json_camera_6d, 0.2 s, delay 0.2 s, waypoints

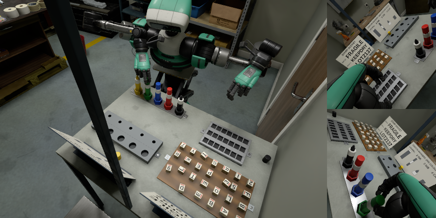R -83 -156 991, 3 66 75, 8 75 -66, 18, tips 15 28 124, 24 60 126, 6 62 125, -10 43 56, -22 42 51. L 318 -67 845, -3 67 74, 77 -46 45, 47, tips 15 -16 125, 24 -78 126, 7 -77 125, -10 -40 66, -21 -39 60. Base. Camera 1639, 3 -67 -75
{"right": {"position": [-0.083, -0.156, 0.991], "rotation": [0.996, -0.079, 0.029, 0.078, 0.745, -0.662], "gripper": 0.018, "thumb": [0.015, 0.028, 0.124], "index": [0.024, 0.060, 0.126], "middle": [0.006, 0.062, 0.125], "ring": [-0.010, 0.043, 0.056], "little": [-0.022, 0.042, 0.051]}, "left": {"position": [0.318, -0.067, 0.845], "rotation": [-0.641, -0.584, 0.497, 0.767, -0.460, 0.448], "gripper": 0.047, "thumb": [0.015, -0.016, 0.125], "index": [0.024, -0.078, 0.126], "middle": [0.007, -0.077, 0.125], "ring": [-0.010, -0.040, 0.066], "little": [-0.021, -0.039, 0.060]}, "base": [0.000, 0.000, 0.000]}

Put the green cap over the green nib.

{"right": {"position": [-0.083, -0.154, 0.993], "rotation": [0.996, -0.079, 0.030, 0.079, 0.745, -0.662], "gripper": 0.004, "thumb": [0.016, 0.039, 0.121], "index": [0.023, 0.053, 0.123], "middle": [0.006, 0.057, 0.123], "ring": [-0.010, 0.043, 0.055], "little": [-0.021, 0.041, 0.051]}, "left": {"position": [0.318, -0.066, 0.845], "rotation": [-0.638, -0.586, 0.500, 0.770, -0.458, 0.445], "gripper": 0.046, "thumb": [0.016, -0.016, 0.125], "index": [0.024, -0.078, 0.126], "middle": [0.007, -0.077, 0.125], "ring": [-0.010, -0.040, 0.065], "little": [-0.021, -0.039, 0.059]}, "base": [0.000, 0.000, 0.000]}
